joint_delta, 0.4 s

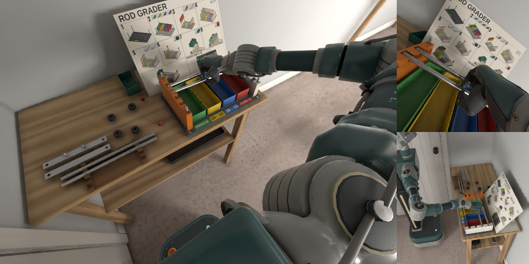R joints 100 82 -122 107 -134 25 -123, 551 -351 79, 23 12 -97, 97 0 23, 2, tips 18 34 107, 19 56 107, 7 45 63, -10 43 56, -22 42 51. Torso joints 639. Base. Head -32 59. Camera 110 -42 565, 44 -27 -86, -53 -85 0

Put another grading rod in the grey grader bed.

R499499500498500499500501t500499500i500501500m500500500r500500500l500500500 B500500500
